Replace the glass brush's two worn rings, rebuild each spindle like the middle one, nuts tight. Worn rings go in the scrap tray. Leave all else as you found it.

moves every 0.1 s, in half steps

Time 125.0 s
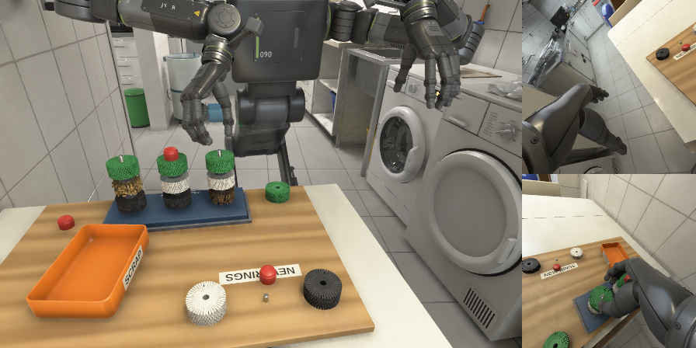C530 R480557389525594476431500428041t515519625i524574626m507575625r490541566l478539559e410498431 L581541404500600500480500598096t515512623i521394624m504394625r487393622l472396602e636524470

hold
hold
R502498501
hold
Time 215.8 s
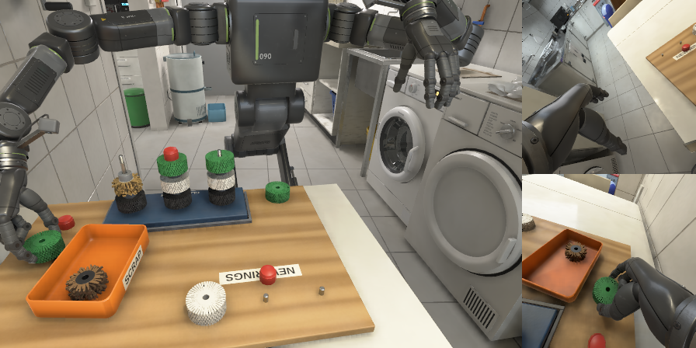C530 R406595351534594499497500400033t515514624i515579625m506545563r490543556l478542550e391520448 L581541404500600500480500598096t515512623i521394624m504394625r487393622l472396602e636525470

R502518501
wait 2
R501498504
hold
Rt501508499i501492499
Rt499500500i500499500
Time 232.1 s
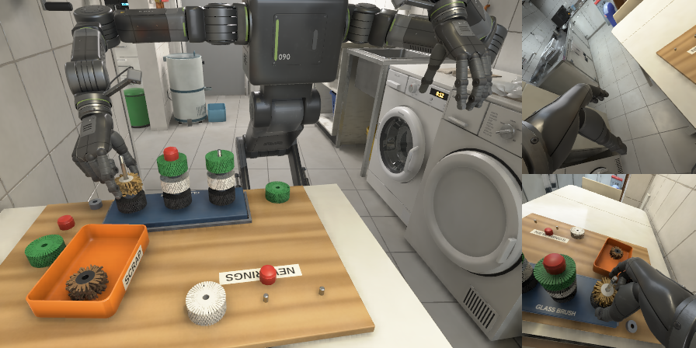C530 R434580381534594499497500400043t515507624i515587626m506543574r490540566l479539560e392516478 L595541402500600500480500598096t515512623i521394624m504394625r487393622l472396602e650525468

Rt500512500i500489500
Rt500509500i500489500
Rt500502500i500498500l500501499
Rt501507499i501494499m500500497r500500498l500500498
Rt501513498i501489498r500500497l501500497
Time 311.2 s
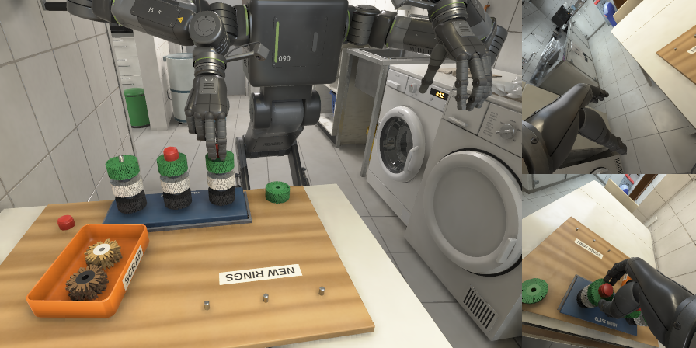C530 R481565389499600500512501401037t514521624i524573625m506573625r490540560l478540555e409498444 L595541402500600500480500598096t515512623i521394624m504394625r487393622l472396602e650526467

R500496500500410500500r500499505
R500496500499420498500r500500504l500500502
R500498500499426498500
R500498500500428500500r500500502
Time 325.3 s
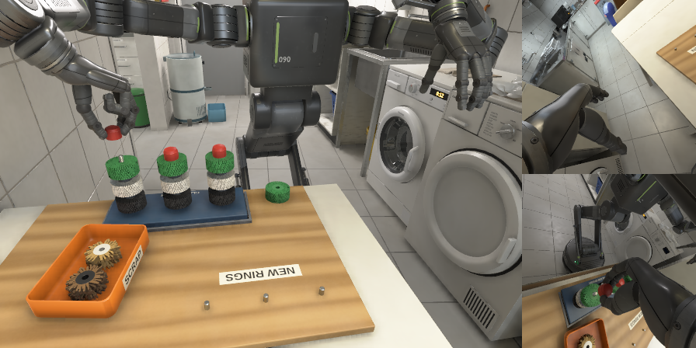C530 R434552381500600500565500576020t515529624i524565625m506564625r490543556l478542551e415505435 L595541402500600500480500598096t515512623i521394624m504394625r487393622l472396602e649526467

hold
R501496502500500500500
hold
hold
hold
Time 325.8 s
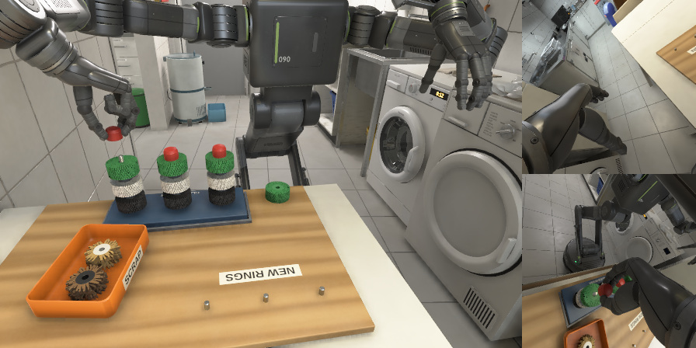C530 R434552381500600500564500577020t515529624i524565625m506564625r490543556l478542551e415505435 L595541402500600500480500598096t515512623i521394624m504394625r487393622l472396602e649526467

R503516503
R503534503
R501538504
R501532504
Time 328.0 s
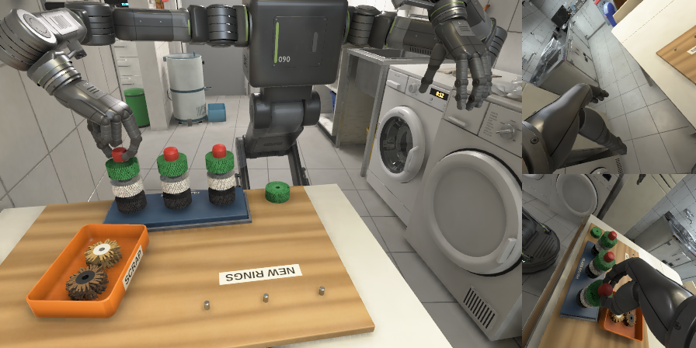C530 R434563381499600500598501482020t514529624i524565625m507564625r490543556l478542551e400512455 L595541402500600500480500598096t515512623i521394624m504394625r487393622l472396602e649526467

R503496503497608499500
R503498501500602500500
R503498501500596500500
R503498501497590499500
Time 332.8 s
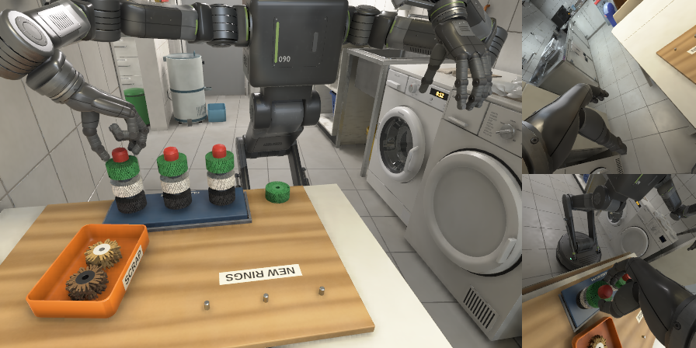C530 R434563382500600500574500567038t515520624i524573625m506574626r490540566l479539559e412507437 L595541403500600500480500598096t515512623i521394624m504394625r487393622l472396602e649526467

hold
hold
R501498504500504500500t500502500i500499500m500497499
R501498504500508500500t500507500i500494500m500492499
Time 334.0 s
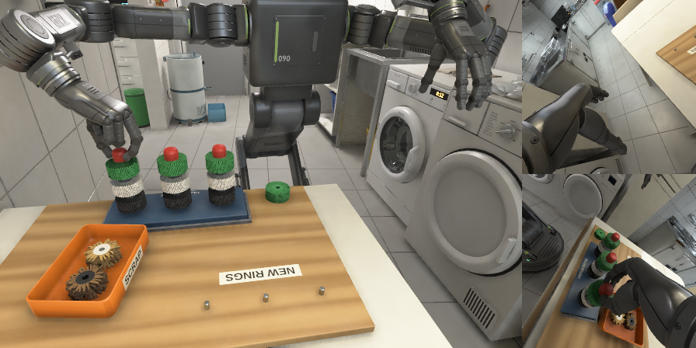C530 R434564382499600501600501497021t514530623i523566625m506565625r490540562l479540556e401510454 L595541402500600500480500598096t515512623i521394624m504394625r487393622l472396602e649526467

R503496503497612499500r500500497l500500498
R503496501497604499500r500500497l500500498
R503496501497596499500
R503496501498592501500t503513496r500501498l500501498
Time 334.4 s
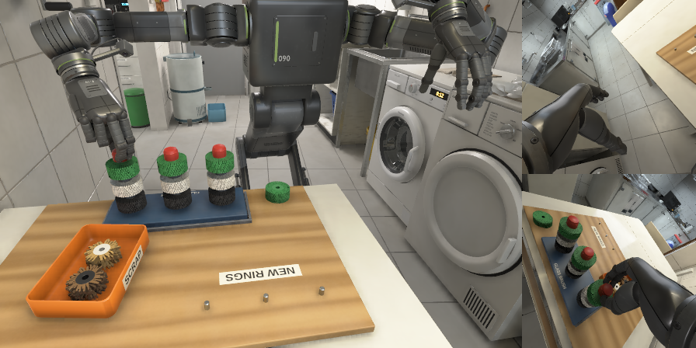C530 R434564382500600500564500423020t514530624i523565625m506565625r490540559l479540553e394516471 L595541402500600500480500598096t515512623i521394624m504394625r487393622l472396602e649526467

R503496501500588500500e492518532
R503496501499588498500
R503496501499588498500r500501499l500501499
R503496501500590500500
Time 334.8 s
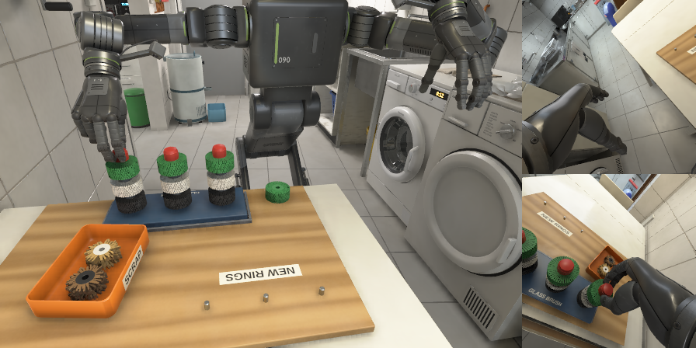C530 R434564382500600500506500400020t515530624i523565625m506565625r490541557l478541552e393518475 L595541402500600500480500598096t515512623i521394624m504394625r487393622l472396602e649526467

R503496501501594502500
R502496499500602500500i499493498r499501499l500500499e517472437
R500496500500610500500e528460419 Le501494504
R500496500501616502500
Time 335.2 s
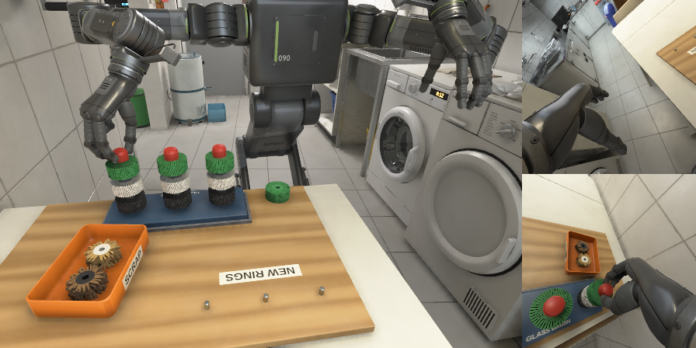C530 R434564382501600500437501423020t515529624i524565625m506564625r490542556l478542551e396513464 L595541402500600500480500598096t515512623i521394624m504394625r487393622l472396602e650525467

R500496500501618502500e552460398
R500498500501620502500
R500496500501620502500e562472407
R498496501503614501500
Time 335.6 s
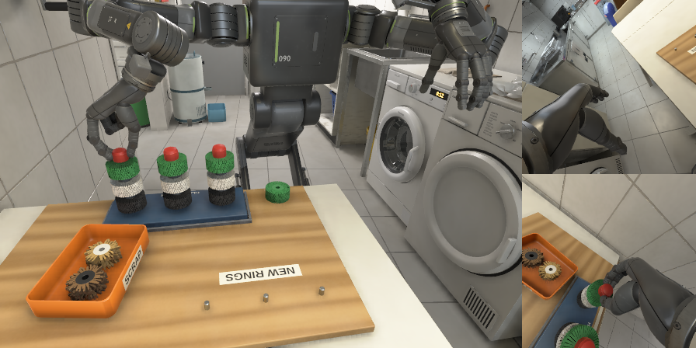C530 R434564382500600499400500497020t514529624i523564625m506564625r490542556l478542551e407506444 L595541402500600500480500598096t515512623i521394624m504394625r487393622l472396602e650525467

R499496503503576501500
R499496503502532499500t504515496i499495498m500495498r500501499
hold
hold
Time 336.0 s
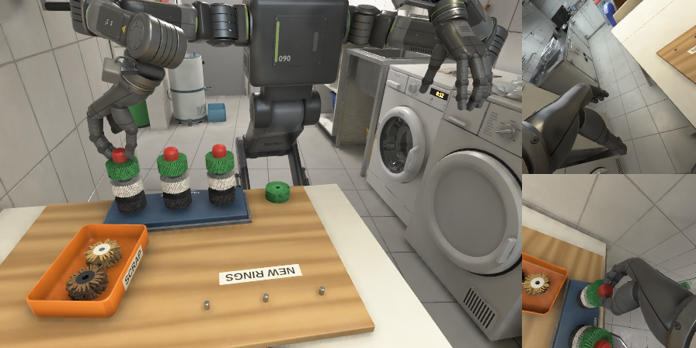C530 R434564382500600500402500520020t515529624i523564625m506564625r490543556l478542551e412506438 L595541402500600500480500598096t515512623i521394624m504394625r487393622l472396602e650525467

R499496503500494500500t503512497i500496499m500496498
R501496502500482500500t501504499i500498500m500498500
R498496501500442500500t499500500i500501500m500501500e474498530
R498496501502402499500t499499500m500501500
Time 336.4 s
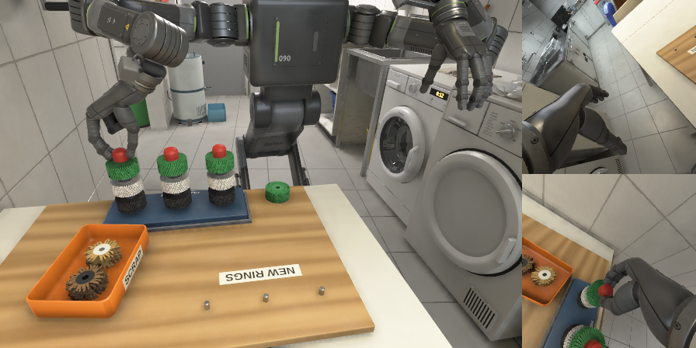C530 R434564381500600499400500492023t515527624i524565625m506565625r490543556l478542551e410506441 L595541402500600500480500598096t515512623i521394624m504394625r487393622l472396602e650525467

R499496503502382499500t499498500i500502500m500502500
R499498504500376500500t499499500i500503500m500502500
R501498504500378500500t500495500i500505500m500506500r500499501l500500501
R501500504500382500500t500494500i500505500m500506500r500498504l500499504
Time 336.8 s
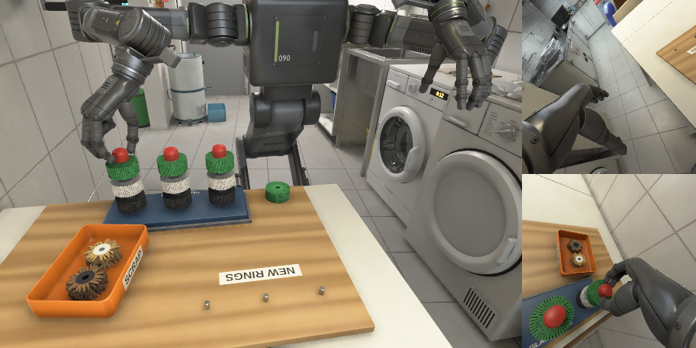C530 R434563382500600501442501418031t515523624i524569625m506569625r490542556l478542551e398511460 L595541402500600500480500598096t515512623i521394624m504394625r487393622l472396602e650525467

R501498502500390500500t500495500i500504500m500505500r500497505l501497504
R501498502497398499500t500498500r500499506l501499504
R501498502497404499500i500502500e489524550
R501498502499410498500r500500502l500500502
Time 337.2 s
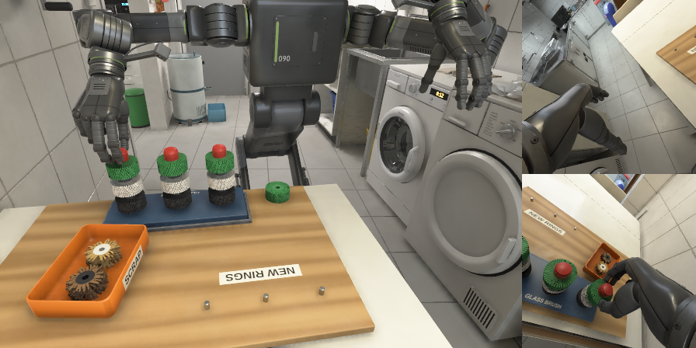C530 R434564382499600500512500401038t515520624i524573625m506573625r490540563l478540556e393517474 L595541403500600500480500598096t515512623i521394624m504394625r487393622l472396602e650526467

R502496499499412498500r500500502l500500502
R502496499499412498500r500500502
R500498500500412500500r500500502l500500502
R501498502500412500500r500500502
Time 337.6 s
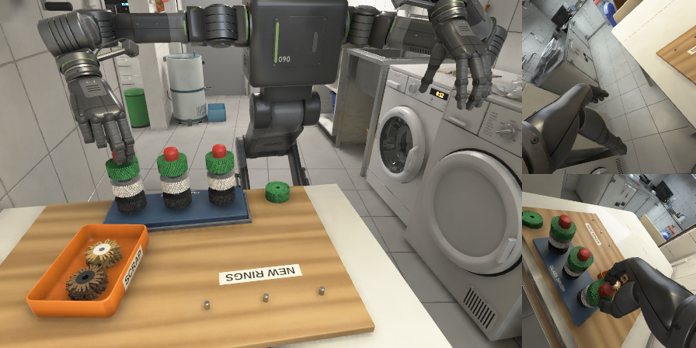C530 R434564382500600500568501427038t515520624i524573625m506573625r490540565l478540558e394517472 L595541402500600500480500598096t515512623i521394624m504394625r487393622l472396602e650526467

R503498501500406500500e515476444
R503498501500398500500l501500501
R503496501498390501500e538464411 Le503498501
R503498501500382500500
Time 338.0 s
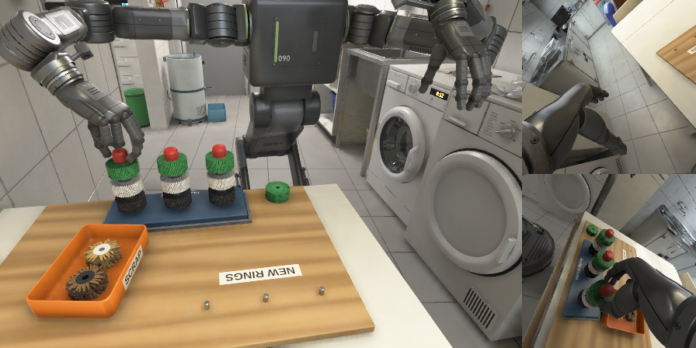C530 R434564382500600500599500483038t515520624i524573625m506573625r490540566l479540559e399511458 L595541402500600500480500598096t515512623i521394624m504394625r487393622l472396602e650525467

R502492499498380501500
R503498501500376500500e570482400
R503498503500398500500
R503496503503444501500
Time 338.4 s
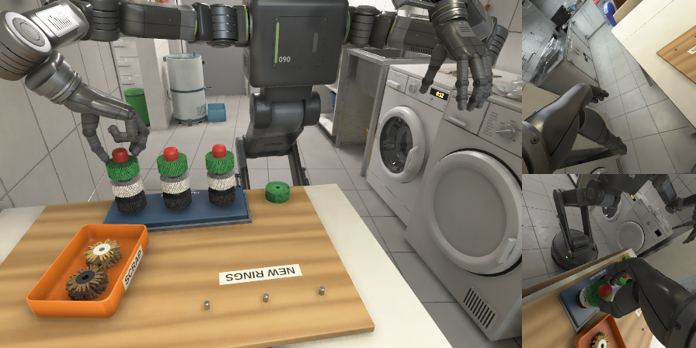C530 R434563382501600500576500565038t515520624i524573625m506573625r490540566l479540559e411507439 L595541402500600500480500598096t515512623i521394624m504394625r487393622l472396602e650525467

hold
hold
hold
hold
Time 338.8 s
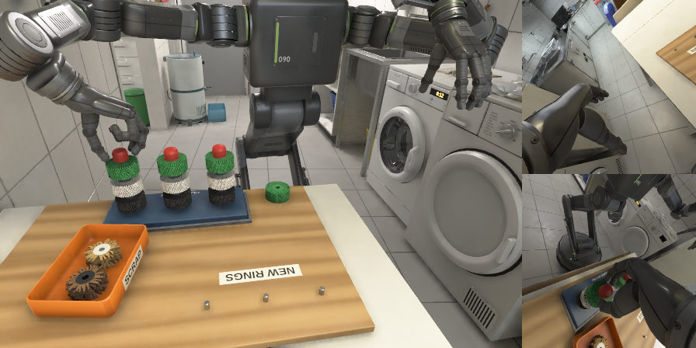C530 R434563382500600500574500567038t515520624i524573625m506573625r490540566l479540559e413507437 L595541402500600500480500598096t515512623i521394624m504394625r487393622l472396602e650525467

hold
R501500502498500501500
hold
hold
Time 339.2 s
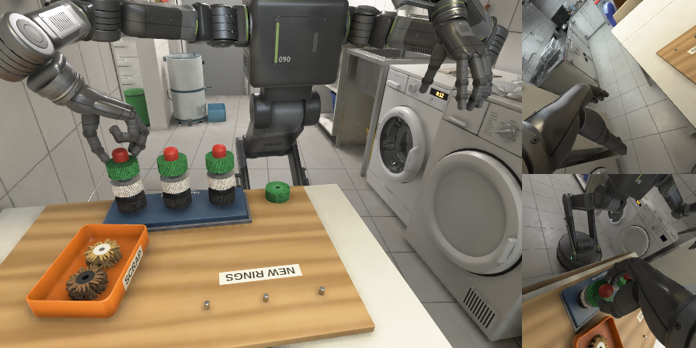C530 R434564382500600500574500567038t515520624i524573625m506573625r490540566l479540559e413507437 L595541402500600500480500598096t515512623i521394624m504394625r487393622l472396602e650525467

hold
R501496502500504500500t500505500i500496500m500496500
R501496502500508500500t500511500i500491500m500490500
R501498502500512500500t500512500i500490500m500489500
R503498503500516500500t500502500i500498501m500499500
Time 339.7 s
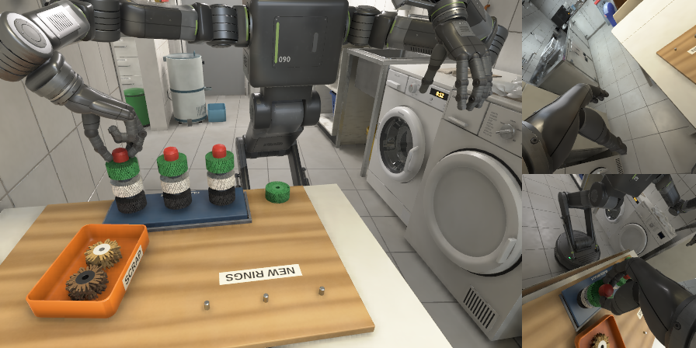C530 R434564382500600500578500563023t514528625i524566625m506566626r490540566l479540559e412507438 L595541402500600500480500598096t515512623i521394624m504394625r487393622l472396602e650525467

R503498503500524500500t501504499i500501500m500499499r500500499l500500499
R501498502500538500500t502511497i499498499m500496498r500500497l500500497
R501498502500570500500t502515495i499495498m500494497e460504551
R501496504498598501500t502512497i499496499r500500497 Le497506497
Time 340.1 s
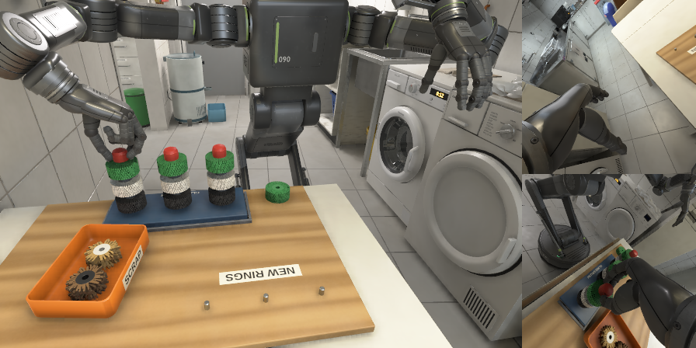C530 R434564381500600500590500544022t514529624i523566625m506566625r490540564l479540557e407508444 L595541402500600500480500598096t515512623i521394624m504394625r487393622l472396602e650525467

R501496504498614501500t502512497i499495499m500494498r500500497l501501498
R501496504499618498500l501501498
R503496503499612498500t502513496i499493498m500492498r500500497l501501498
R503496503497604499500l500500498
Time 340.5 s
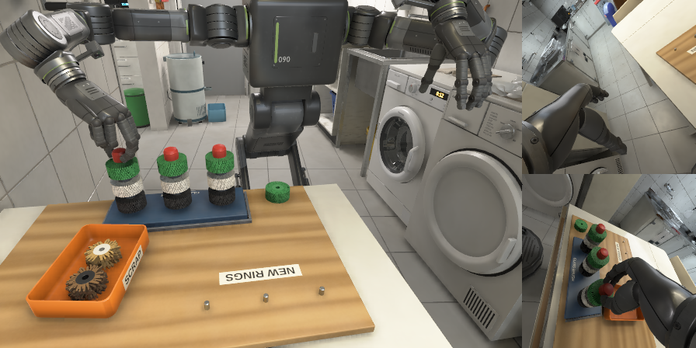C530 R434564382500600501594501466021t514530624i523566625m506566625r490540561l479541555e396514464 L595541402500600500480500598096t515512623i521394624m504394625r487393622l472396602e650526467

R503496501498596501500r500501497l500500498
R503496501498592501500
R503496501498590501500t503514496r500501498l500501498
R503496501498588501500
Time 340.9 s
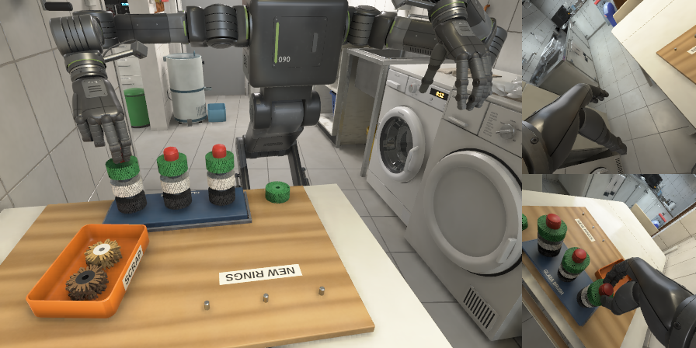C530 R434564382499600500544501410020t514530624i523565625m506565625r490541558l479541552e393518475 L595541402500600500480500598096t515512623i521394624m504394625r487393622l472396602e650526467

R503496501499588498500
R502496499500590500500r499501499
R502496499500596500500
R502496499500602500500e517474437
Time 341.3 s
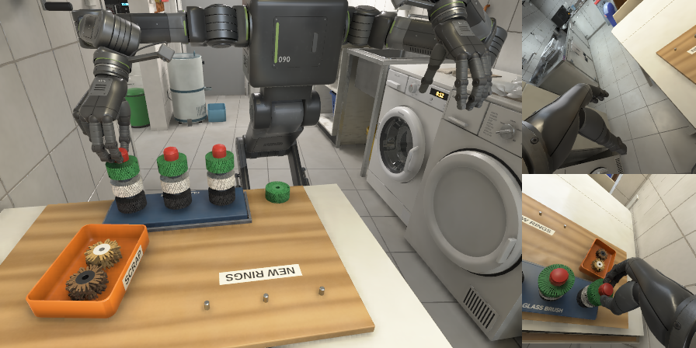C530 R434564382500600501480501402020t514530624i523565625m506565625r490542557l478542551e394516471 L595541402500600500480500598096t515512623i521394624m504394625r487393622l472396602e649526467

R500496500500608500500e528460419 Le503496503
R500496500501616502500
R500496500501620502500
R500496500501620502500
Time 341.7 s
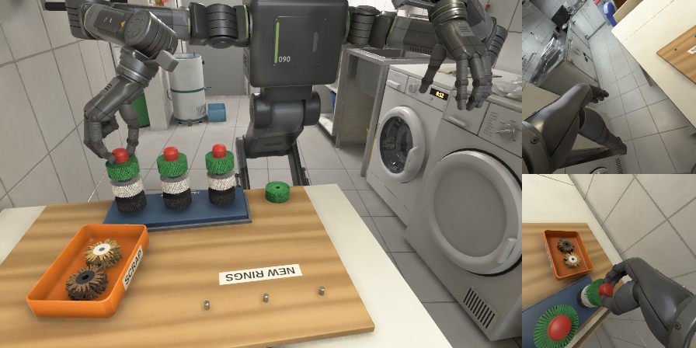C530 R434564382501600500416500446020t515529624i523565625m506564625r490542556l478542551e401508453 L595541402500600500480500598096t515512623i521394624m504394625r487393622l472396602e650525467

R498496501501620502500e564474409
R498496501501614502500
R499496503502578499500
R499496503502532499500
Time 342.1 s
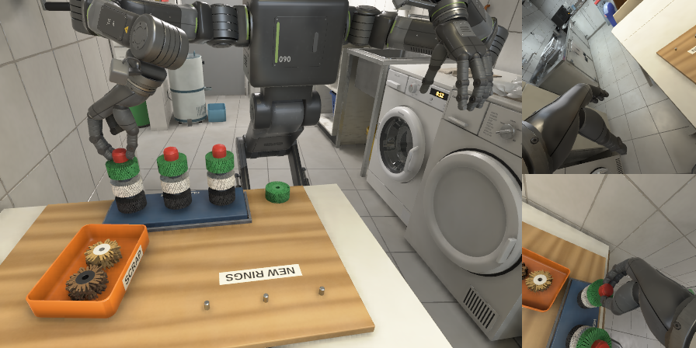C530 R434564382500600499402500518020t514529624i523564625m506564625r490542556l478542551e412505438 L595541402500600500480500598096t515512623i521394624m504394625r487393622l472396602e650525467

hold
hold
R499496503500494500500t502512497i500496499m500495498r500501499
R499496503500482500500t501505499i500499500m500498499
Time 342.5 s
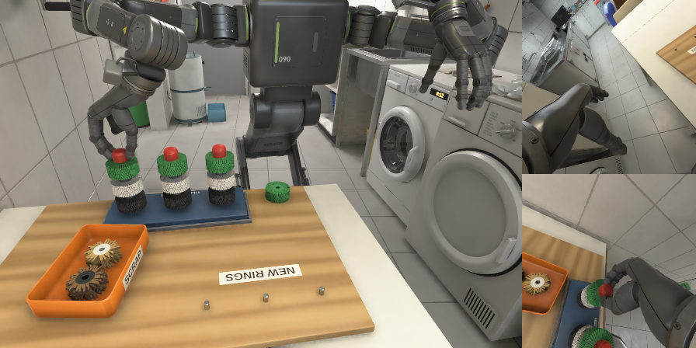C530 R434564382500600499402500519021t514529624i523565625m506564625r490542556l478542551e412505438 L595541402500600500480500598096t515512623i521394624m504394625r487393622l472396602e650525467

R498496501502442499500t500499500i500501500m500501500r500499500e474498530
R498496501502402499500t499499500r500499500 Le497506499
R499496503500382500500t500499500i500502500m500502500
R499500504500378500500t499499500i500503500m500502500
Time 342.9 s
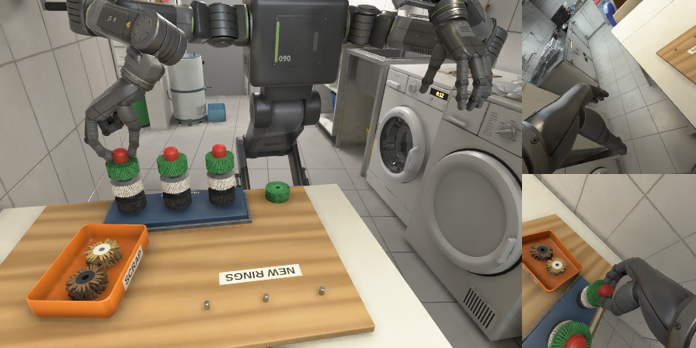C530 R434564382500600500408500461025t514526624i524566625m506566625r490541556l478542551e404507449 L595541402500600500480500598096t515512623i521394624m504394625r487393622l472396602e649526467

R501498502500378500500t500495499i500506500m500506500r500500501l500500501
R501498504500382500500t500493499i500506500m500506500r500499502l501498503
R501496504499390498500t501495500m500505500r500499506l501498505
R501498502499400498500r500499504l500499504
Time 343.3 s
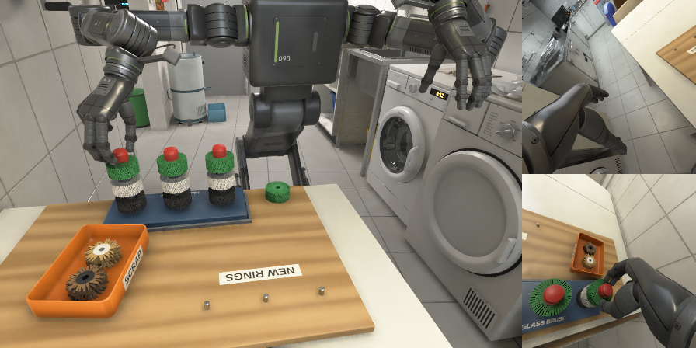C530 R434564382500600501469501405037t514520624i524572625m506572625r490540559l479540554e394515469 L595541402500600500480500598096t515512623i521394624m504394625r487393622l472396602e649526467

R500498500499404498500r500500503l500499503
R500498500499408498500t500501500r500500502l500500502
R500496500499412498500r500500502
R501498502499412498500r500500502l501500502
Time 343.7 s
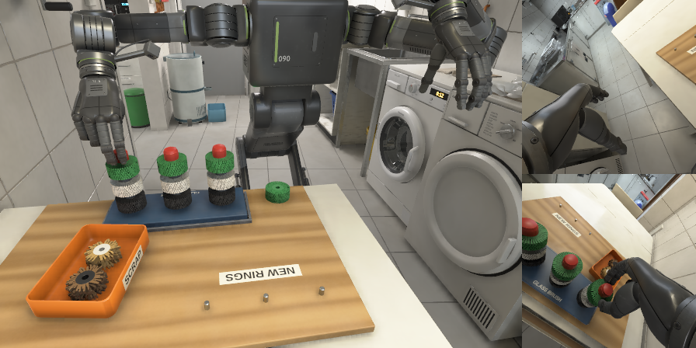C530 R434564382500600501527501404038t515520624i524573625m506573625r490540563l478539557e393517475 L595541402500600500480500598096t515512623i521394624m504394625r487393622l472396602e649526467

R502496499497412499500r500500502
R502498499498412501500r500500502
R503498501500406500500r500500502l500500501
R503498501500398500500e527468423 Le499500498
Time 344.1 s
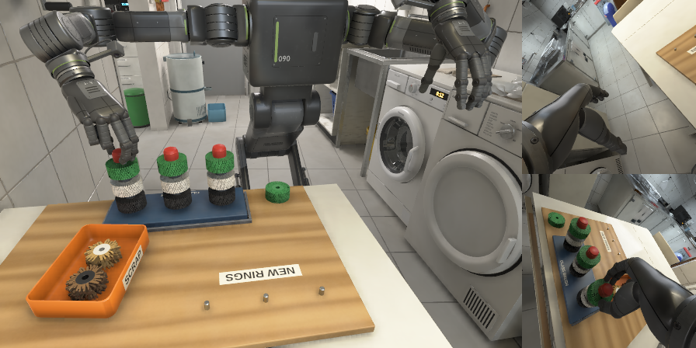C530 R434564382500600500585501447038t515520624i524573625m506573625r490540565l479539559e395515467 L595541402500600500480500598096t515512623i521394624m504394625r487393622l472396602e649526467

R503496501500390500500
R500492500498382501500
R503498503500378500500
R504498501500376500500e571484398
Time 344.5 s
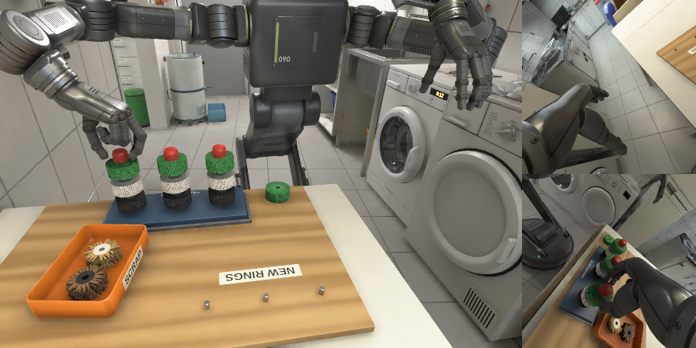C530 R434564382500600499597500526038t515520624i524573625m506573625r490540566l478539559e405509447 L595541402500600500480500598096t515512623i521394624m504394625r487393622l472396602e649526467

R505498503500398500500
R503498503503446501500
hold
R499498504500498500500
